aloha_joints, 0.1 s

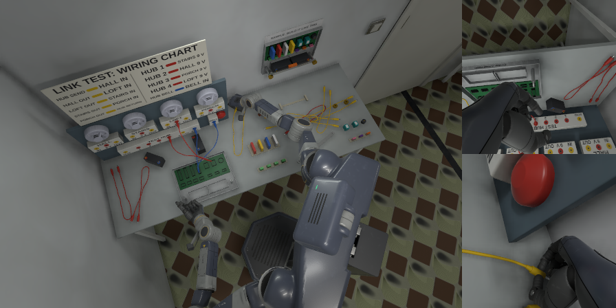R joints 59 57 -72 33 67 -34 -31, 570 -575 -2, -1 -17 -98, 100 -8 0, 0, tips 18 35 104, 18 57 107, 6 43 72, -10 40 64, -21 39 58. L joints 43 69 -110 105 13 -44 -92, 564 68 190, 97 -26 0, 7 25 97, 16, tips 15 -25 125, 15 -68 126, 6 -43 74, -10 -40 66, -22 -39 60. Torso joints 691. Base. Camera 220 192 1474, 17 -32 -93, -91 -40 -3
[0.757, 1.210, -1.915, 1.833, 0.233, -0.773, -1.613, 0.16, 0.015, -0.025, 0.125, 0.015, -0.068, 0.126, 0.006, -0.043, 0.074, -0.010, -0.040, 0.066, -0.022, -0.039, 0.060, 1.035, 0.990, -1.254, 0.577, 1.163, -0.591, -0.547, 0.00, 0.018, 0.035, 0.104, 0.018, 0.057, 0.107, 0.006, 0.043, 0.072, -0.010, 0.040, 0.064, -0.021, 0.039, 0.058, 0.691, 0.000, 0.000, 0.000]

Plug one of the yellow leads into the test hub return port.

[0.716, 1.224, -1.900, 1.808, 0.260, -0.766, -1.620, 0.17, 0.015, -0.025, 0.125, 0.015, -0.069, 0.126, 0.006, -0.043, 0.074, -0.010, -0.040, 0.066, -0.021, -0.039, 0.060, 1.043, 0.994, -1.258, 0.593, 1.153, -0.601, -0.532, 0.00, 0.019, 0.046, 0.100, 0.021, 0.045, 0.101, 0.006, 0.043, 0.069, -0.010, 0.040, 0.061, -0.020, 0.040, 0.055, 0.691, 0.000, 0.000, 0.000]
